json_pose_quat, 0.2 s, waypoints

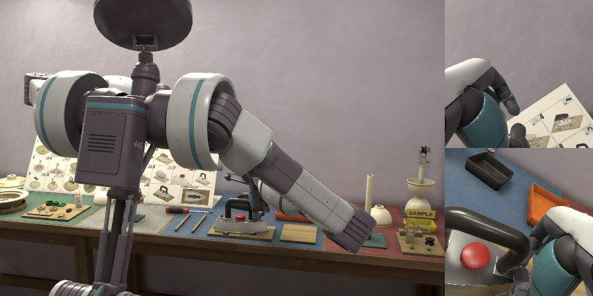R 639 -158 60, -1 0 -100, 99 -11 -1, 0, tips 24 46 134, 27 70 136, 9 54 80. L 848 246 343, 37 2 -93, -93 -4 -37, 5, tips 25 -40 134, 26 -77 136, 9 -54 92. Base. Camera -988 -625 677, 92 35 -20, 35 -93 0
{"right": {"position": [0.639, -0.158, 0.060], "rotation": [0.003, -0.744, -0.668, 0.003], "gripper": 0.000, "thumb": [0.024, 0.046, 0.134], "index": [0.027, 0.070, 0.136], "middle": [0.009, 0.054, 0.080]}, "left": {"position": [0.848, 0.246, 0.343], "rotation": [0.135, -0.709, 0.680, -0.128], "gripper": 0.005, "thumb": [0.025, -0.040, 0.134], "index": [0.026, -0.077, 0.136], "middle": [0.009, -0.054, 0.092]}, "base": [0.000, 0.000, 0.000]}

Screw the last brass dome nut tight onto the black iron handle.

{"right": {"position": [0.638, -0.158, 0.061], "rotation": [-0.001, -0.860, -0.510, 0.003], "thumb": [0.024, 0.045, 0.134], "index": [0.027, 0.071, 0.136], "middle": [0.009, 0.054, 0.082]}, "left": {"position": [0.849, 0.246, 0.344], "rotation": [0.134, -0.709, 0.681, -0.128], "thumb": [0.026, -0.039, 0.134]}}
